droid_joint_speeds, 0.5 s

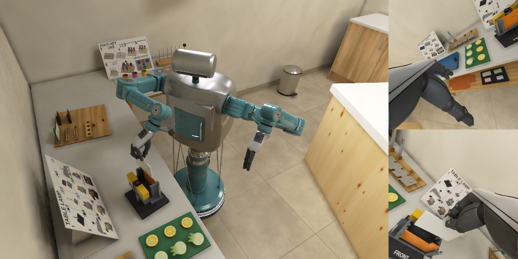R joints 119 3 -92 81 69 -100 97, 554 6 305, 7 -3 -100, 91 -40 8, 0, tips 15 39 124, 24 52 126, 6 55 125. L joints 132 110 -82 136 95 -93 27, 309 420 302, 0 0 -100, -100 0 0, 96, tips 15 12 123, 21 -106 124, 4 -106 125. Torso joints 285. Base. Camera 1105 562 1129, -66 -36 -66, -50 87 3

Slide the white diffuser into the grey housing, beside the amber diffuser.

[-0.09, -0.02, -0.05, 0.04, -0.06, 0.04, 0.08, 1.00, 0.003, -0.001, 0.000, 0.000, 0.000, 0.000, 0.000, 0.000, 0.000, 0.00, 0.00, 0.00, 0.00, 0.00, 0.00, 0.00, 0.00, 0.000, 0.000, 0.000, 0.000, 0.000, 0.000, 0.000, 0.000, 0.000, 0.000, 0.000, 0.000, 0.000]
